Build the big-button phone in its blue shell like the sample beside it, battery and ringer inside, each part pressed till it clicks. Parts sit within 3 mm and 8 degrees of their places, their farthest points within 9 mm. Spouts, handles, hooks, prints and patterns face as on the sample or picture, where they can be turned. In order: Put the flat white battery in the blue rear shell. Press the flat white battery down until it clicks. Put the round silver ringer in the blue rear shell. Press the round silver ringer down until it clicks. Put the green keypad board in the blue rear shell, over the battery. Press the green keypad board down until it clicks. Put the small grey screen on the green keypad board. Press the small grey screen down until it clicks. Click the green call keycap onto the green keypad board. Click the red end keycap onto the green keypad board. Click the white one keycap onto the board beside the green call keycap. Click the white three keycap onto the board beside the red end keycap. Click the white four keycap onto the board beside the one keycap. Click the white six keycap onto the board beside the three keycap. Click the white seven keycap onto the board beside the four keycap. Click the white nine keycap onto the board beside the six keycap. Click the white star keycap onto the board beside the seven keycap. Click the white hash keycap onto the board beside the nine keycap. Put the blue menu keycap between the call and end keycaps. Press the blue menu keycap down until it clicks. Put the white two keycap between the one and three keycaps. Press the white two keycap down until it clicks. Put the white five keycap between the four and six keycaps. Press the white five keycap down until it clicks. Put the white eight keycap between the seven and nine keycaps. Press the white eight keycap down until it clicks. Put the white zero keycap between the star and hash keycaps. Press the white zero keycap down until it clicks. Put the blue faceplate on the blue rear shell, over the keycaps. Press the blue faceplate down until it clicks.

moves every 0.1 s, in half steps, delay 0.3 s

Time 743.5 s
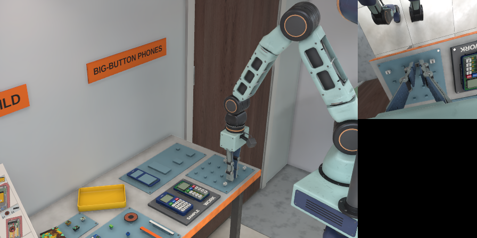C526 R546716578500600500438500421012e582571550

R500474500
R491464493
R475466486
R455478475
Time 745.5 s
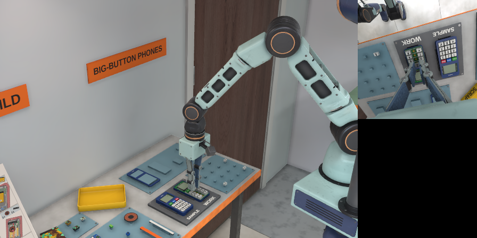C526 R512711557500600500438500421012e569578537

R500502500
R500506500
R500506500
R500506500
hold
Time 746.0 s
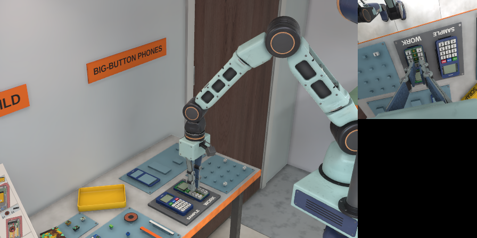C526 R512712557500600500438500421012e568578537

R500504500
hold
hold
hold
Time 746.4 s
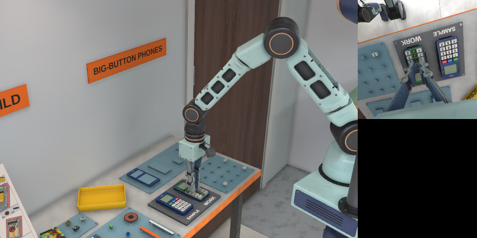C526 R511713557500600500438500421012e568579537

R500500500500502500516
hold
hold
hold
hold
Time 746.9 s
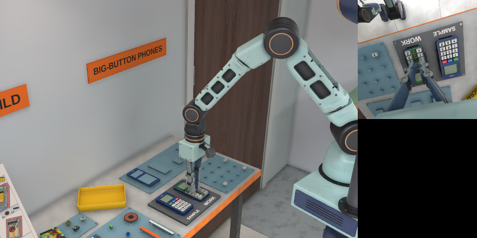C526 R511713557500600500438499422020e568579537

hold
hold
R502500500
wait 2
R500498502
R500496502
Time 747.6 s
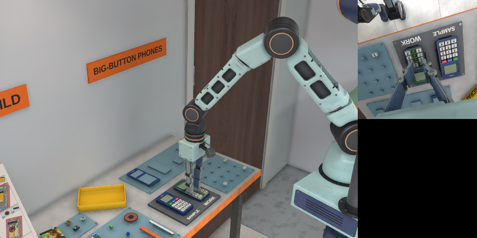C526 R512713557500600499438499422028e568579537

hold
R500498500
hold
R500498500
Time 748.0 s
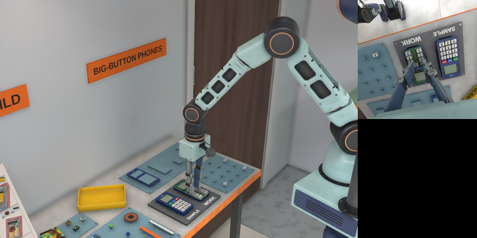C526 R512712557500600499438499422027e568578537

hold
hold
hold
R500502500
hold
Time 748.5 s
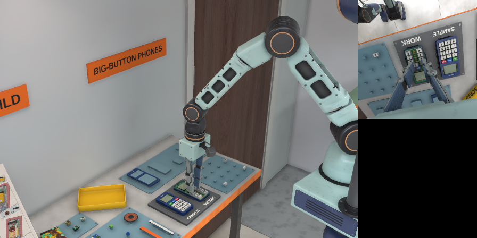C526 R512712557500600499438499422028e568578537

R500502500
R500502500
R500502502
R502502502
R503500504
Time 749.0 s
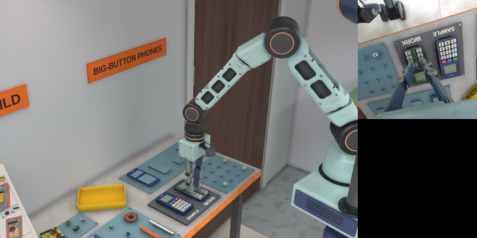C526 R512712557500600499438499422028e568578537

R505500503
R503500504
R500500502
hold
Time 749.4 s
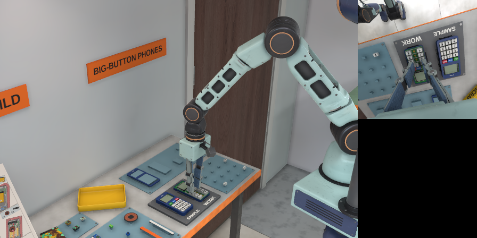C526 R512712557500600499438499422028e568578537

hold
R500498498
R497498494
R497498494
R497498496
hold
